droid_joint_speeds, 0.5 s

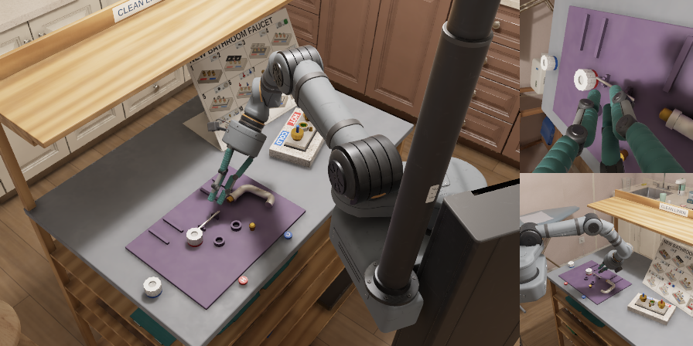R joints -74 71 78 66 18 80 43, 451 346 77, -36 59 -72, 92 13 -36, 15. Torso joints 893. Base. Camera -472 540 1072, 68 -23 -70, -32 -95 0

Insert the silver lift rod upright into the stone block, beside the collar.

[0.10, -0.11, 0.12, -0.09, 0.00, 0.04, -0.09, 0.88, 0.000, 0.000, 0.000, 0.000]
